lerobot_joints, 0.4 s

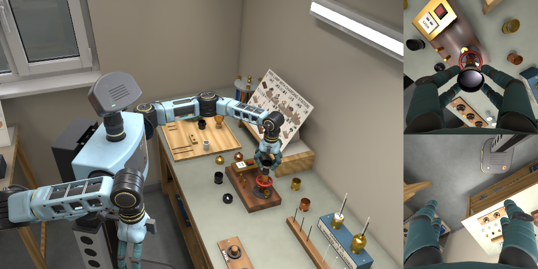R joints 37 134 -9 116 -43 102 103, 271 -390 424, 0 0 -100, 0 100 0, 112, tips 19 -66 131, 19 66 131, -19 66 131, -19 -66 131. L joints 92 37 -86 65 -91 95 23, 589 261 209, 0 1 -100, 100 -9 0, 34, tips 21 25 129, 19 -25 130, -19 -24 130, -19 26 130. Torso joints 766. Base. Camera 531 -869 1175, -16 79 -59, 98 20 0
{"right_j1.pos": 37.2, "right_j2.pos": 133.7, "right_j3.pos": -8.8, "right_j4.pos": 116.1, "right_j5.pos": -42.6, "right_j6.pos": 102.4, "right_j7.pos": 103.1, "right_grip.pos": 100, "right_thumb_x.pos": 18.6, "right_thumb_y.pos": -65.9, "right_thumb_z.pos": 131.2, "right_index_x.pos": 18.6, "right_index_y.pos": 65.7, "right_index_z.pos": 131.2, "right_middle_x.pos": -18.6, "right_middle_y.pos": 65.7, "right_middle_z.pos": 131.2, "right_ring_x.pos": -18.6, "right_ring_y.pos": -65.7, "right_ring_z.pos": 131.2, "left_j1.pos": 91.8, "left_j2.pos": 36.7, "left_j3.pos": -86.1, "left_j4.pos": 64.8, "left_j5.pos": -91.4, "left_j6.pos": 95.2, "left_j7.pos": 22.9, "left_grip.pos": 30, "left_thumb_x.pos": 20.8, "left_thumb_y.pos": 24.6, "left_thumb_z.pos": 129.3, "left_index_x.pos": 18.6, "left_index_y.pos": -25.3, "left_index_z.pos": 129.8, "left_middle_x.pos": -18.6, "left_middle_y.pos": -24.5, "left_middle_z.pos": 129.5, "left_ring_x.pos": -18.6, "left_ring_y.pos": 26.0, "left_ring_z.pos": 129.9, "t1.pos": 766.1, "forward.pos": 0.0, "left.pos": 0.0, "turn_left.pos": 0.0}

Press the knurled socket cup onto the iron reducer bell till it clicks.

{"right_j1.pos": 37.3, "right_j2.pos": 133.7, "right_j3.pos": -8.9, "right_j4.pos": 116.2, "right_j5.pos": -42.6, "right_j6.pos": 102.4, "right_j7.pos": 103.1, "right_grip.pos": 100, "right_thumb_x.pos": 18.6, "right_thumb_y.pos": -65.8, "right_thumb_z.pos": 131.2, "right_index_x.pos": 18.6, "right_index_y.pos": 65.7, "right_index_z.pos": 131.2, "right_middle_x.pos": -18.6, "right_middle_y.pos": 65.7, "right_middle_z.pos": 131.2, "right_ring_x.pos": -18.6, "right_ring_y.pos": -65.7, "right_ring_z.pos": 131.2, "left_j1.pos": 92.5, "left_j2.pos": 36.8, "left_j3.pos": -85.9, "left_j4.pos": 64.9, "left_j5.pos": -91.2, "left_j6.pos": 95.9, "left_j7.pos": 22.9, "left_grip.pos": 30, "left_thumb_x.pos": 20.7, "left_thumb_y.pos": 24.2, "left_thumb_z.pos": 129.2, "left_index_x.pos": 18.6, "left_index_y.pos": -24.6, "left_index_z.pos": 129.6, "left_middle_x.pos": -18.6, "left_middle_y.pos": -23.7, "left_middle_z.pos": 129.3, "left_ring_x.pos": -18.6, "left_ring_y.pos": 25.7, "left_ring_z.pos": 129.8, "t1.pos": 766.2, "forward.pos": 0.0, "left.pos": 0.1, "turn_left.pos": 0.0}
